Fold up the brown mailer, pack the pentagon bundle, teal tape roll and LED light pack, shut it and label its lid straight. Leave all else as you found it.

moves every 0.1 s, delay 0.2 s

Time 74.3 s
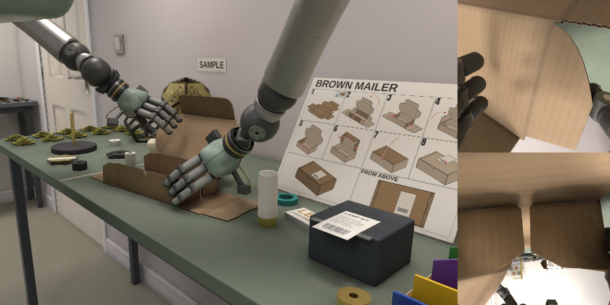C514 R484574471441567546438499422126t500420641i523576646m500568646r477567646e540467388 L459554521574567502456546577090t500556644i523448646m500448646r477448646e346466549

L494492493t500497501
L491489490t500496501
L491488488e493493501
L493487486t500496501
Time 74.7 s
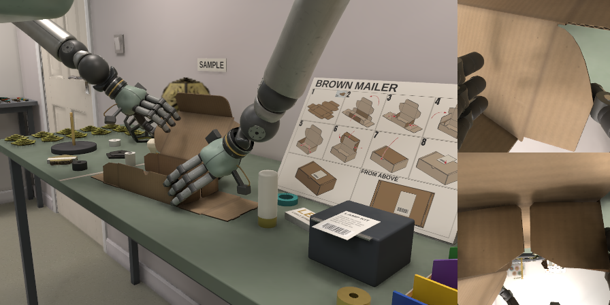C514 R484574471442567546438499422126t500420641i523576646m500568646r477567646e540467388 L457552519574567502456547577090t500556644i523448646m500448646r477448646e345465549

L496487484t500496501
L498489484
L500492487
L501495491
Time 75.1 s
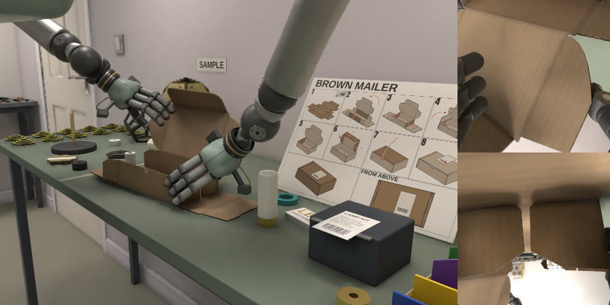C514 R484574471441567546438499422126t500420641i523576646m500568646r477567645e540467388 L455547513574567502456547577090t500555645i523448646m500448646r477448646e343463549

Lt500495500
hold
hold
hold
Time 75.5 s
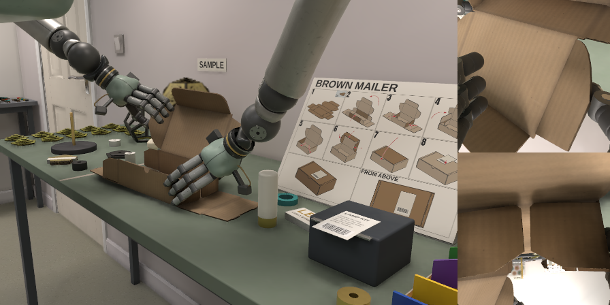C514 R484574471441567546438499422126t500420641i523576646m500568646r477567645e540467388 L455545511574567502456547577088t500554645i523448646m500448646r477448646e343463549

hold
L500498494502498503500
L500497489505495506500t500497501
L504495487506493508500
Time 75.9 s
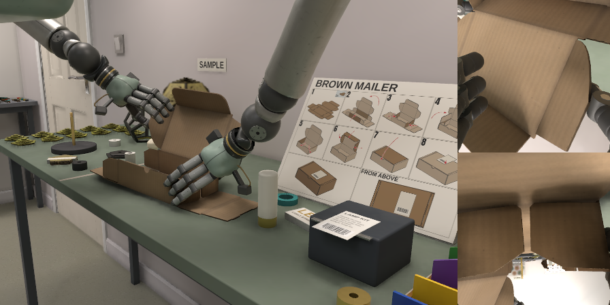C514 R484574471441567546438499422126t500420641i523576646m500568646r477567645e540467388 L455545510574568502455546576087t500553645i523448646m500448646r477448646e343463549

L508495488506493508500
L512494489506494507500t500497500
L513495491505495505500t500497500
L513496493503497503500
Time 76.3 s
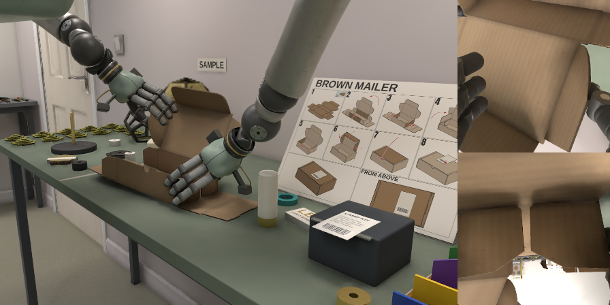C514 R484574471441567546438499421126t500420641i523576646m500568646r477567645e540467388 L457544506565575515444534575088t500554645i523448646m500448646r477448646e356463551

L511497493e527500497
L506498496500499500500e516499498
hold
hold
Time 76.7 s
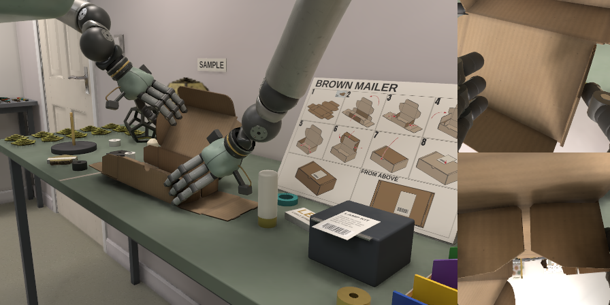C514 R485574471441566546438499422126t500420641i523576646m500568646r477567645e540467388 L462543503561576520440529574088t500554645i523448646m500448646r477448646e372464551

hold
L506500499499501499500
L513503499
L515506501499502498500
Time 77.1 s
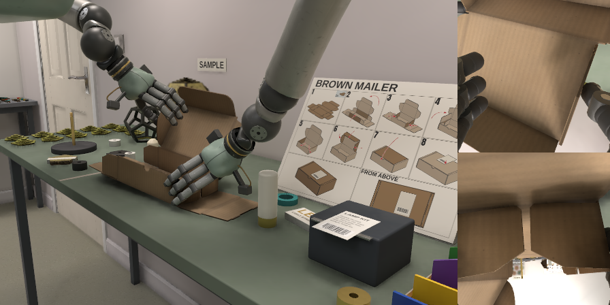C514 R485574471441567546438499422126t500420641i523576646m500568646r477567645e540467388 L463543503561576520440529574088t500554645i523448646m500448646r477448646e373464550

L514509505498502497500
L512511507498503497500
L511511507498503497500
L511511507498502497500t500495500
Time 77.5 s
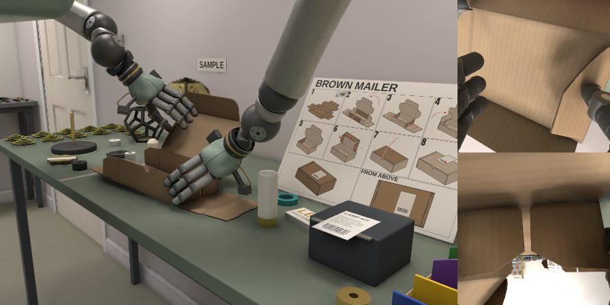C514 R484574471441567546437499422126t500420641i523576646m500568646r477567645e540467388 L469546504564575517442533575089t500554645i523448646m500448646r477448646e374465550

L510512506499502498500
L508512504499502498500e503503498
L506511503
L504509502499501498500t500498500
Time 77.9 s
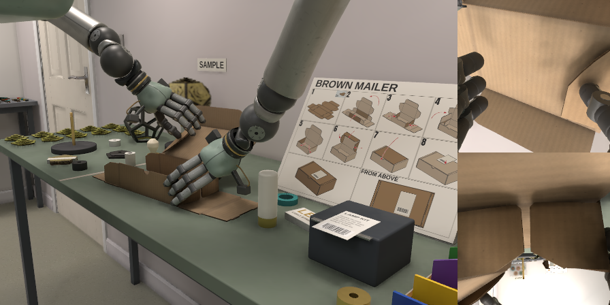C514 R484574471442567547437500422126t500420641i523576646m500568646r477567646e540467388 L474552507566574513445536576087t500552645i523448646m500448646r477448646e373467549

L503508501
L501505501499501499500t500500501
hold
Lt500501500
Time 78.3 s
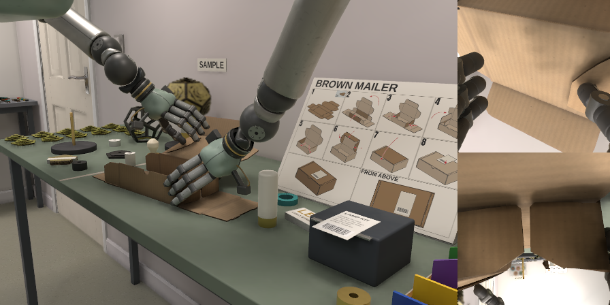C514 R484574471442567547437500422126t500420641i523576646m500567646r477566646e540467388 L476555508568572512447537576085t500551645i523448646m500448646r477448646e374469549

hold
Lt500502499
L499501500t500502500
hold
L495494498500499501500t500503500
L490486495501499501500
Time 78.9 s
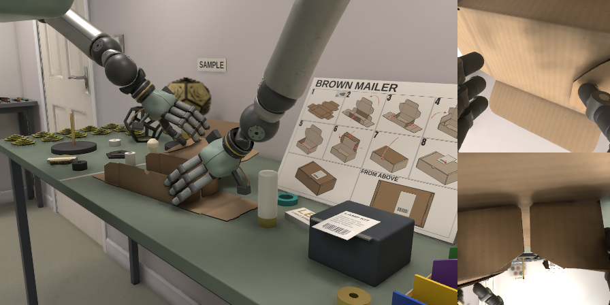C514 R484574471442567547437500422126t500419641i523576646m500567646r477566646e540467388 L476555508568572511447538576086t500552645i523448646m500448646r477448646e374469549

L486481492501499501500t500503500
L483480491502498502500t500503500
L479480490502497503500e499491503
L475481488502498503500e498491503
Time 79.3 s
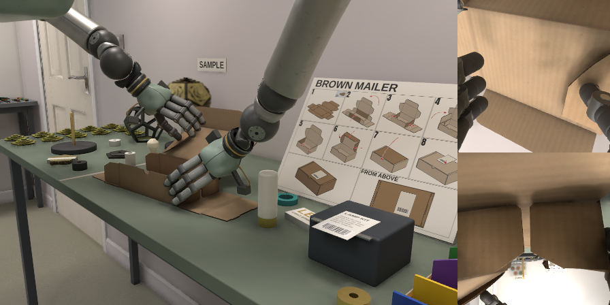C514 R484574471442567547437500422126t500419641i523576646m500567646r477566646e540467388 L473551506567573513446536576088t500553645i523448646m500448646r477448646e372467549

L472482490502498502500e494492503
L469485493501497503500t500499500e493493503
R498502499500499499500 L469495501496495508500e498492502
L469505511492491513500e503489503
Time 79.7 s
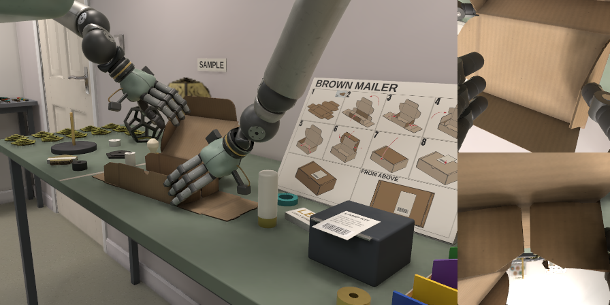C514 R484574471442567547437500422126t500419641i523576646m500567646r477566646e540467388 L463542502563575517442532575089t500555645i523448646m500448646r477448646e370464551

L464513519488487519500t500499500e502484504
L457516523485485523500e495480504
L453516525484483525500
L453516525484483524500
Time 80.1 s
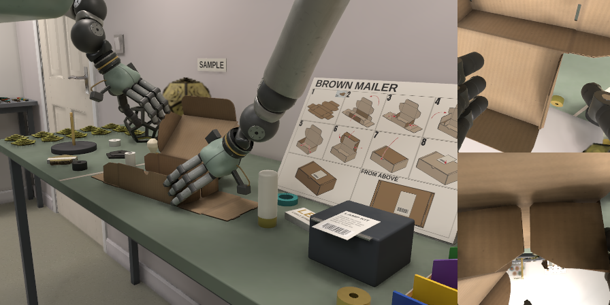C514 R484574471442567546438500422126t500419641i523576646m500567646r477566646e540467389 L448544505547587515428528564089t500555645i523448646m500448646r477448646e369459552

L460514521486486521500
L469511516489489517500
L483506509494494510500
R499502498
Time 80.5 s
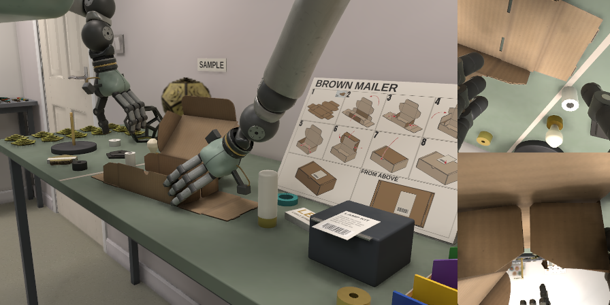C514 R484574471442567546438500422126t500419641i523576646m500567646r477566646e540467388 L429551515514599501409512540089t500554645i523448646m500448646r477448646e362454553

hold
L499499499
L499500500500498500500t500498500i500503500m500503500r500502500
L498504502498490500500t500499500i500501500m500501500r500501500
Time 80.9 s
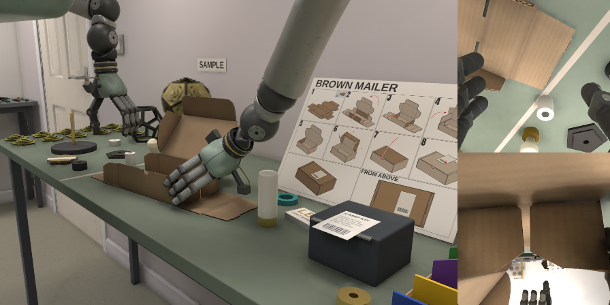C514 R484574471442567546438500422126t500419641i523576646m500567646r477566646e540467388 L424552517505600496406506535089t500554645i523448646m500448646r477448646e362454553

L498509504497480501500t500492501i500505501m500505501r500505501
L497513506496473502500t500499500i500502500m500502500r500502500
L497514507495470502500t500499500i500501500r500501500e492507499
L497515509495468502500t500493500i500505500m500505500r500505500
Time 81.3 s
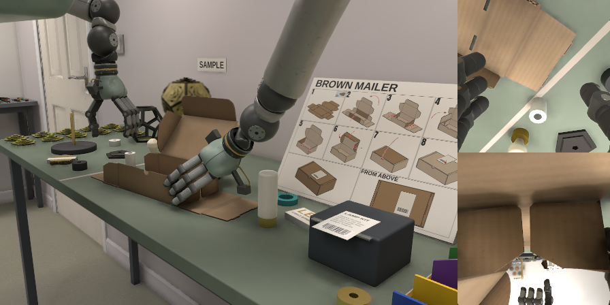C514 R484574471442567546438500422126t500419641i523576646m500567646r477566646e540467388 L424554518505600494402506520085t500553645i523450646m500450646r477449646e360456553

L500514512495468501500t500501500i500501500m500501500r500501500
L511513520493475499500t500499500i500502500m500501500r500502500
L520515527493483498500i500498500m500498500r500499500
L522524520495490498500
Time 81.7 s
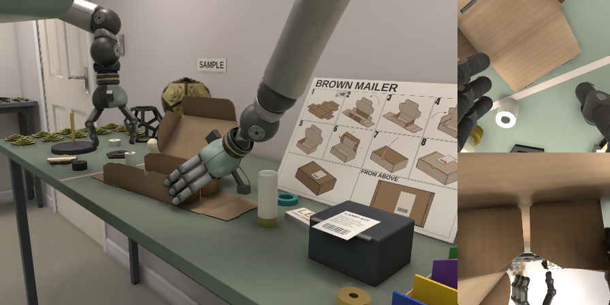C514 R484574471442567546438500422126t500419641i523576646m500567646r477566646e540467388 L423561522506599489404503473077t500548645i523454647m500454646r477453647e356460552

L517533506497495498500m500499500
L502530486r500499500e507517495
L488521471e497512496
L485510463501503499500
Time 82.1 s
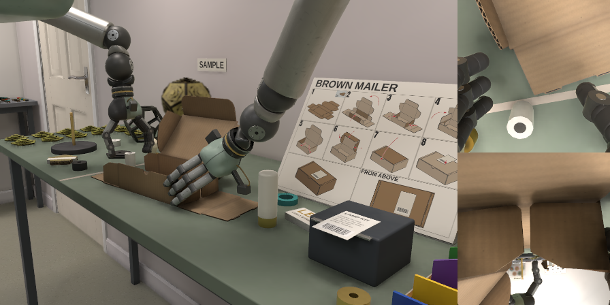C514 R484574471442567546438500422126t500419641i523576646m500567646r477567646e540467388 L432571530510598483411502455080t500550645i523452647m500452646r477453647e360466551

L490504462502506499500
L500503470507515499500i500501500
L508504481512524499500
L511503492513529499500i500502500
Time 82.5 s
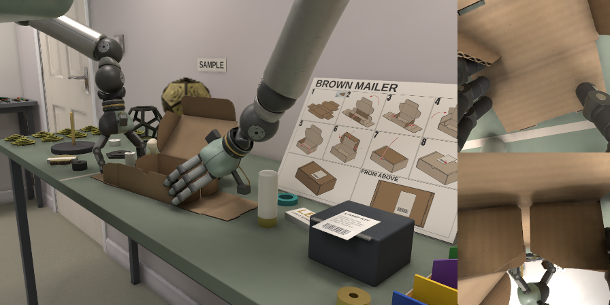C514 R484574471442567546438500422126t500419641i523576646m500567646r477566646e540467388 L427577516511598483409503459079t500550645i523450646m500452646r477452647e358471549

L510501499512531500500i500502500e530494500
L509500501511533500500e530492499
L509499500510533501500e528493498
L509498498510532501500e526494497
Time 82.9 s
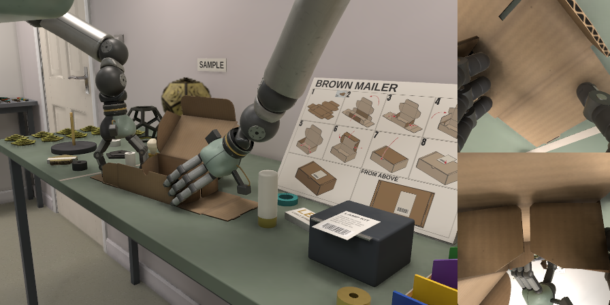C514 R484574471442567546438500422126t500419641i523576646m500567646r477567646e540467388 L431579512508600497400508499080t500550645i523453646m500452646r477452647e370471548

L510496495509531502500e528493496
L511496488507526503500i500499500e531494494
L516496484505520502500
L522498490503511502500i500499500r500498500
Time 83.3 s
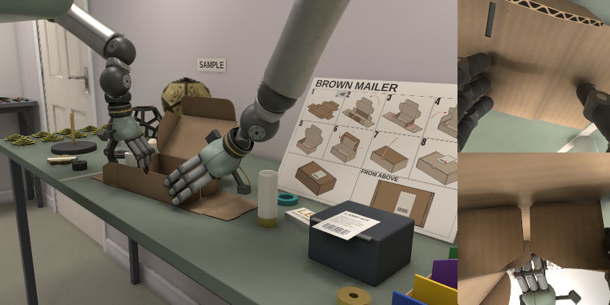C514 R484574471442567546438500422126t500419641i523576646m500568646r477567646e540467388 L435578511507599507412503547080t500550645i523453646m500452646r477454647e382468547

L526499500
L517499503r500497500
hold
hold
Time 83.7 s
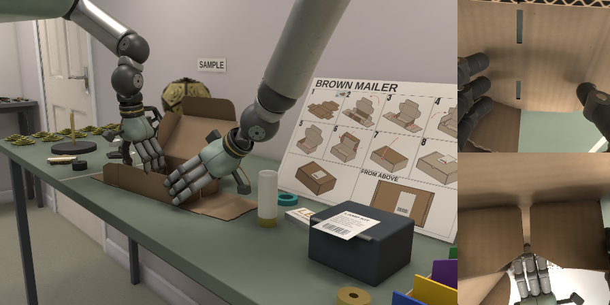C514 R484574471442567546438500422126t500419641i523576646m500567646r477566646e540467388 L445577508506599511422498563080t500550645i523453646m500452646r477453647e394468543

L497497500r500498499
L490486497
L481473496500501500500
L475467498500504500500
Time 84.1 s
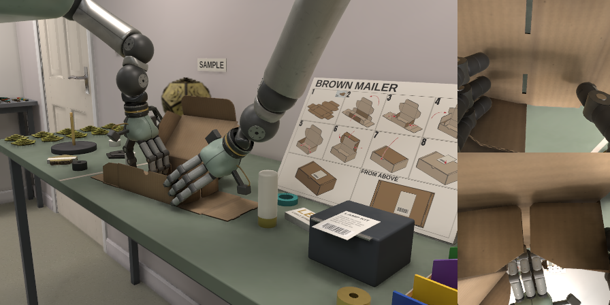C514 R484574471442567546438500422126t500419641i523576646m500567646r477566646e540467388 L446577508506599511422498563080t500550645i523452646m500452646r477451647e395467543

L473468502500508500500r500501500e480476513
L475479506500518501500e476479513
L477493507499529501500e472486510
L479499507499533501500
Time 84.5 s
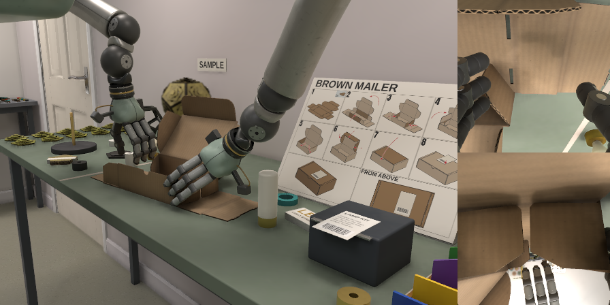C514 R484574471442567546438500422126t500419641i523576646m500567646r477566646e540467388 L437564508507599510426498567080t500550645i523452646m500452646r477450646e388459548

L480499507499533501500
L481499505499534501500
L481500501500533501500
L479501494500528500500
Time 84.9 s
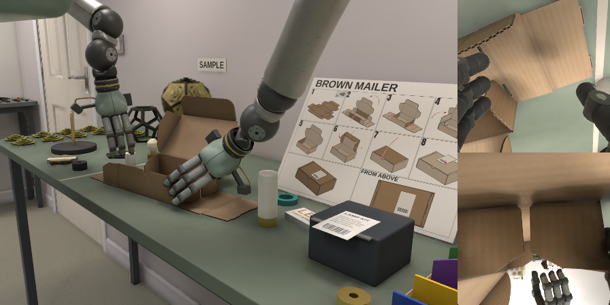C514 R484574471442567546438500422126t500419641i523576646m500568646r477567646e540467388 L428562510509599505464499593080t500550645i523452646m500452646r477451646e375454552

L476505488500521500500e486500501
L476517485500512501500
L481527488
L494531502
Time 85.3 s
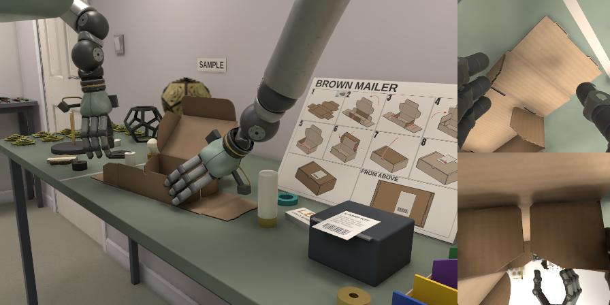C514 R484574471442567546438500422126t500419641i523576646m500567646r477567646e540467388 L419563508510600500505499600080t500550645i523452646m500452646r477451646e367453553

L509527517
L523517523
L533508521e520500499
L535502510500497500500e531500496
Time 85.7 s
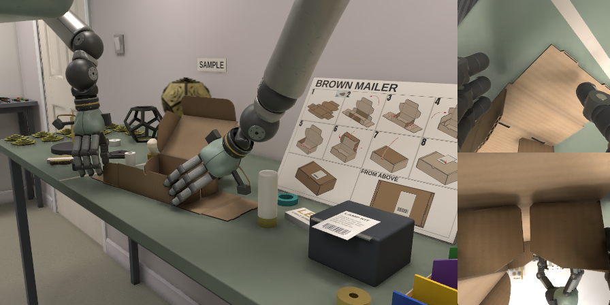C514 R484574471442567546438500422126t500419641i523576646m500567646r477567646e540467388 L416575509509600500509499600080t500550645i523452646m500452646r477451646e365461552

L531500499501491502500r500501501
L517500492500481503500r500502501
L505500490499471503500
L501500490499466503500
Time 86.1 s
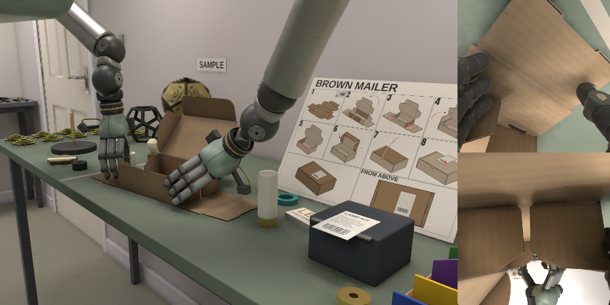C514 R484574471442567546438500422126t500419641i523576646m500567646r477566646e540467388 L430578514507600501503499600080t500550645i523452646m500452646r477451646e377462550

L503500489499465503500
L508500489499464502500r500494499e514511493
Rm500492502 L507500489499465503500r500494499
L512499488500471502500r500497500
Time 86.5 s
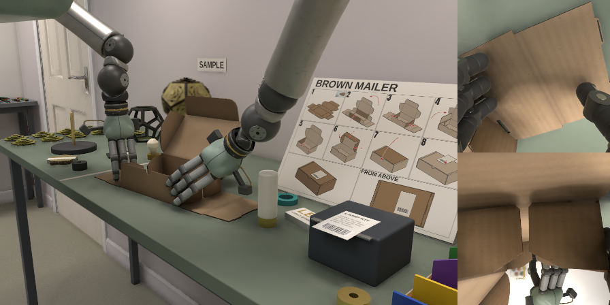C514 R485574471442567547437500422126t500418640i523576646m500567646r477566646e540467388 L431578510503600501459500591080t500550645i523452646m500452646r477456647e380467548

Rm500492501 L517499486501478502500i500497500r500499500
L512499478501488501500i500497500
L503499473500496500500i500497500
L499499482i500497500r500501500
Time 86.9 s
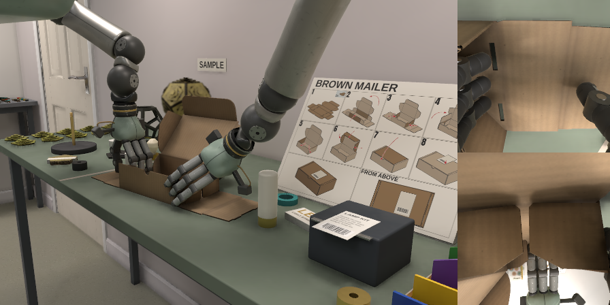C514 R484574471442567546438500422126t500419640i523576646m500567646r477566646e540467388 L437578506499600501425499566080t500550645i523454647m500452646r477451647e387471545

L498500493
hold
L499498500
L500491505i500496499
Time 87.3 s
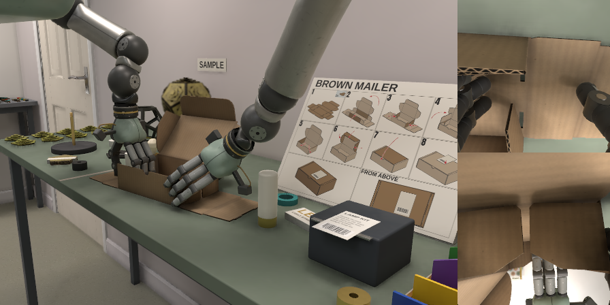C514 R484574471441567546438500421126t500419641i523576646m500567645r477567646e540467388 L438578498499600501422498563080t500550645i523453647m500452646r477452647e391473543

L500481512
L497470519
L493464520e493464513
L482465512501500502500i500501500e495461512
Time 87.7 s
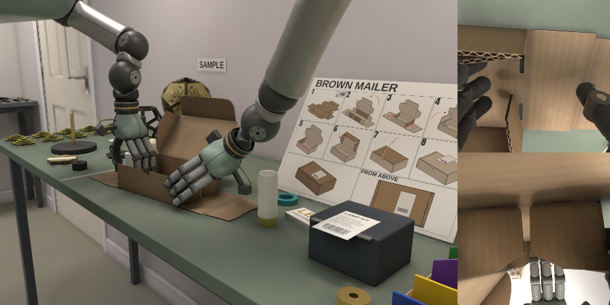C514 R484574471441567546438500421126t500419641i523576646m500568645r477567646e540467388 L438574501499600501422499563080t500550645i523450646m500452646r477452647e390471544

L473471501502500502500i500502500e496466508
L471479495502500502500e496473506
L475485495501500502500e496481504
L485493497
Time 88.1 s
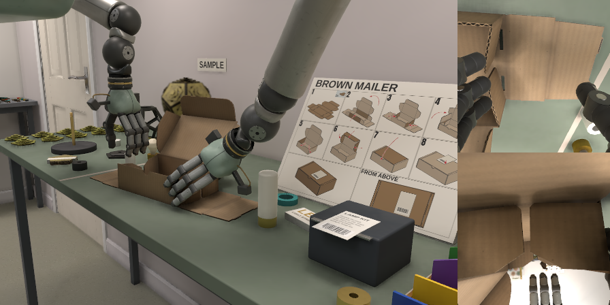C514 R484574471441567546438500421126t500419641i523576646m500568645r477567646e540467388 L432560506498600502422497563079t500550645i523450646m500452646r477452647e386456549

hold
hold
hold
hold
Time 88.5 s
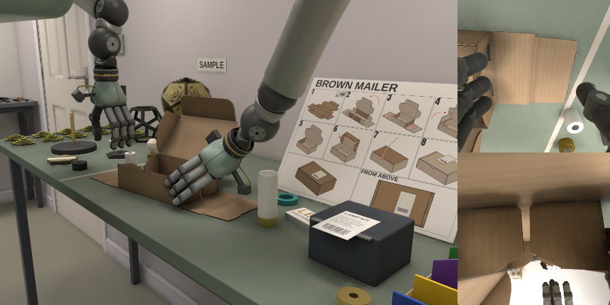C514 R484574471441567546438500421126t500419641i523576646m500568645r477567646e540467388 L425556504496600503422495563079t500550645i523451646m500452646r477452647e385451550

hold
R499498499501500500500 L497499514500500499500t500504500i500497500m500496500r500496500
R499495499502500502500 L494498530499500498500t500507500i500494500m500492500r500493500
R499494499503501503500 L491498542497499497500t500510500i500490500m500489500r500490500
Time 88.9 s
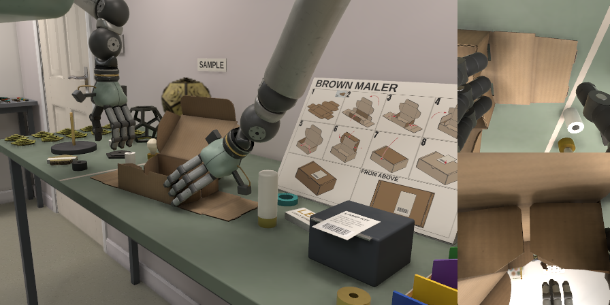C514 R484574471441567546438500421126t500419641i523576646m500567645r477567646e540467388 L425556504496600503423495563079t500550645i523451646m500452646r477452647e385451550

R500493499504501504500 L487499546496499496500t500512500i500489500m500489500r500489500
R501493498505500505500 L477500545496500494500t500514500i500488500m500489500r500488500
R501494497505500505500 L468502541496500493500t500512500i500488500m500489500r500488500e432494499
R501494498504500505500 L464504538495500493500t500512500i500491501m500488500r500488500e435496493
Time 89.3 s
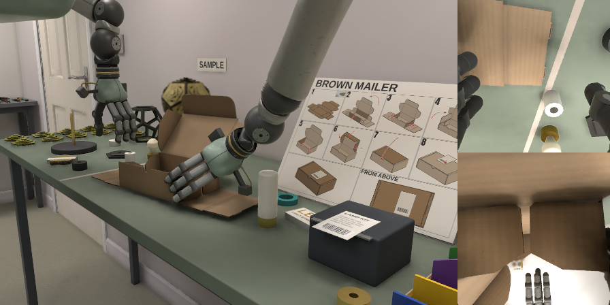C514 R485571471438561549438500422126t500419641i523576646m500567645r477566646e540467386 L421556523501600499422501562101t500560645i523441646m500441647r477441647e367448554

R501494498504500505500 L464508537495500493500t500506500i500493500r500491499e441499489
R501496499504500504500 L472519528496500495500t500506500i500495500m500495500
R501498498502500503500 L481530518
R501498499 L490534508500500499500r500499500
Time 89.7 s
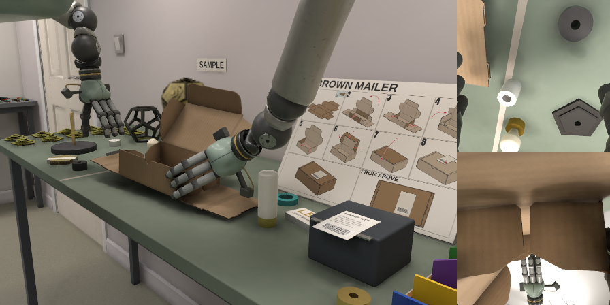C514 R485569470434554553438500422126t500419641i523576646m500567645r477566646e540467384 L406559539511599492422514561126t500572645i523429647m500427647r477427647e339447551

L497530502
R499499499501500500500 L499518499
R499499499
L499500499500500500500
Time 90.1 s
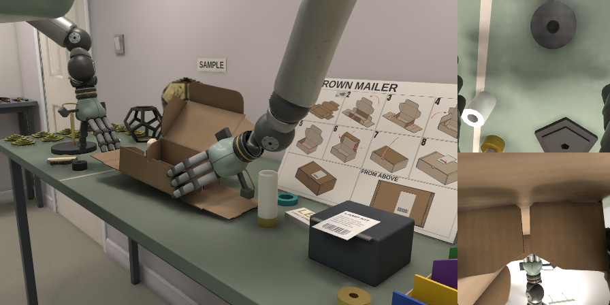C514 R486569470433552553438500422126t500419641i523576646m500567645r477566646e540468384 L403572542512599490423515561126t500575645i523426646m500426647r477426646e336453550

L499499499
hold
hold
L500499500
hold
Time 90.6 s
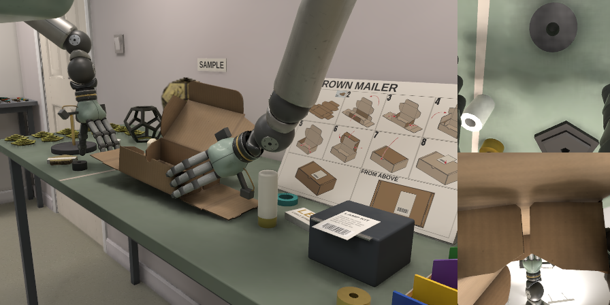C514 R486569470433552553438500422126t500419641i523576646m500567645r477566646e539468384 L403573542512599490423515561126t500575645i523426646m500426647r477426646e336454550

hold
L500499499
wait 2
R499493499 Lt500497500i500504500m500503500r500504500
R499486499 L500499499t500493500i500507500m500507500r500507500
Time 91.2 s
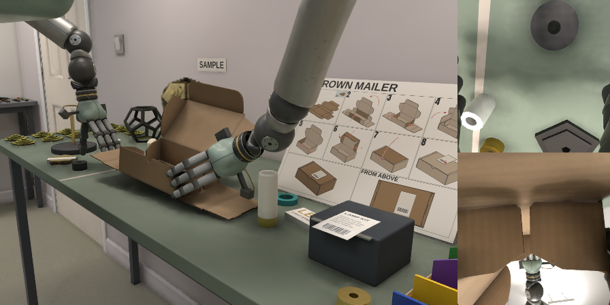C514 R486569470433552553438500422126t500419641i523576646m500567645r477566646e539468384 L403572542512599490423515561126t500575645i523426646m500426647r477426646e337454550

R499483500 L501499498t500491499i500510500m500510500r500510500
R499485499 L503499496t500490499i500510500m500511500r500510500
R500491499 L511499490499500499500t500491499i500511500m500511500r500511500
R499498500 L518500484t500492500i500511500m500511500r500511500
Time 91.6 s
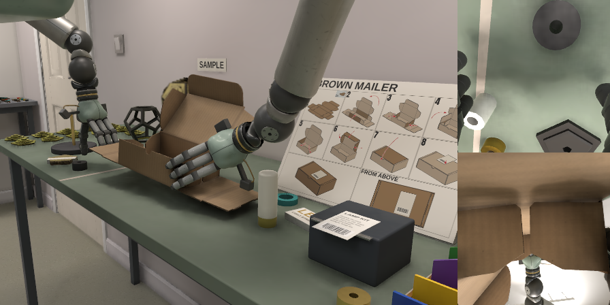C514 R485563470433552553438500422126t500419641i523576646m500567645r477566646e540465381 L404572542512599490423515561115t500567646i523435647m500435647r477434647e337454550

R499510500500500500500 L516499485499500499500t500494500i500511500m500511500r500511500e515503503
R499520500499500499500 L511498491t500494500i500505500m500504500r500505500e511498503
R498523500497500497500 L508497493500500498500t500493500i500505500m500504500r500504500e508498502
R496521501496500495500 L507498492499500498500t500492500i500504500m500503500r500503500e505501501
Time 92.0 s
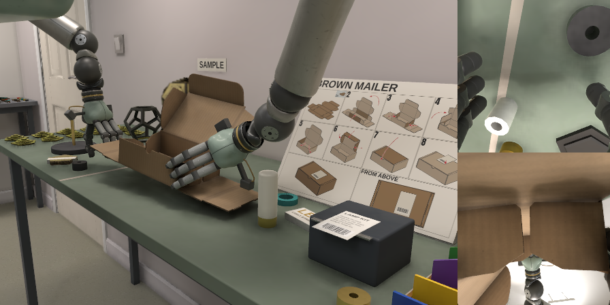C514 R486565470433552553438500422126t500419641i523576646m500567645r477566646e540465381 L410572537513599489423517561093t500559645i523448647m500448647r477448647e341455551

R495514502495500493500 L509497491498501497500t500501500i500502500m500502500r500502500e502503500
R495508502494500492500 L511496490497501497500t500491501i500508500m500507500r500507500
R496504502494499493500 L512495488497500496500t500480499i500513499m500513499r500512499
R497502501495500494500 L514494487496500495500t500474498i500514499m500514499r500513499
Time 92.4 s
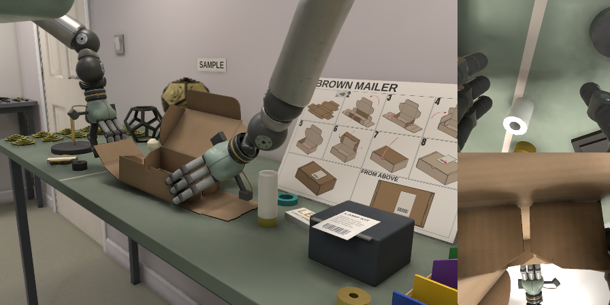C514 R485573471438561550438500422126t500419641i523576646m500567645r477566646e540468386 L414571534517598487424521561085t500554646i523451647m500451647r477452647e343455551

R498501500497500496500 L514492485495500494500t500501499i500495500m500495500r500494500
L514491483495500493500r500488500
L515491481494500493500i500487500r500485500
R499501499500500499500 L516491480494500493500i500492500r500489499
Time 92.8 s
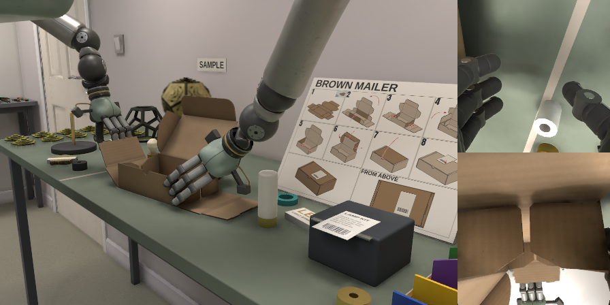C514 R484574471442567546438500422126t500419641i523576646m500567645r477566646e540467388 L421568528524595481426531559062t500539645i523459646m500459647r477460647e343456551

L516493480495500493500i500494500
L516496480496500494500i500498500e505505500
R499501499501500500500 L516498480496500494500i500502500r500498500e506506500
L514498482496500495500e506506500
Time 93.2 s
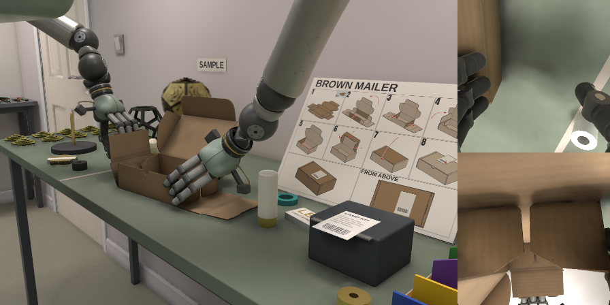C514 R484574471442568546438500422126t500419641i523576646m500567645r477566646e540467388 L428565519534590473429543556079t500549645i523449647m500452647r477448646e342458550

R499501499501500500500 L508498488497501497500r500501500
hold
L499500499500500499500i500501500r500501500
L499500500r500501500
